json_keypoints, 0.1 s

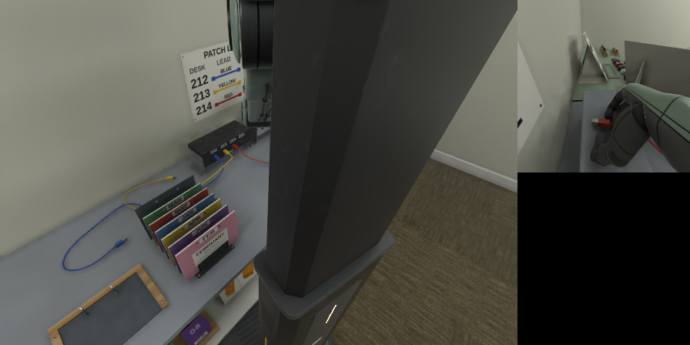R 727 -443 917, 49 -13 -86, -21 -98 3, 20, tips 22 28 129, 23 82 130, 8 53 90, -13 48 79. Base. Camera -260 237 1552, 63 -39 -67, -53 -85 0
{"arm": {"points": [669.1, -427.4, 1020.5, 731.5, -422.9, 916.1, 723.2, -462.4, 917.2], "thumb": [22.3, 27.8, 129.0], "index": [22.9, 82.0, 130.3], "middle": [8.2, 52.6, 89.8], "ring": [-13.4, 47.9, 79.5]}, "base": [0.0, 0.0, 0.000]}

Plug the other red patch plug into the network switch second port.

{"arm": {"points": [667.8, -426.9, 1032.0, 729.7, -422.9, 927.3, 721.2, -462.9, 928.7], "thumb": [19.3, 26.8, 129.9], "index": [22.9, 82.0, 130.4], "middle": [8.2, 52.6, 89.1], "ring": [-13.4, 47.9, 80.0]}}
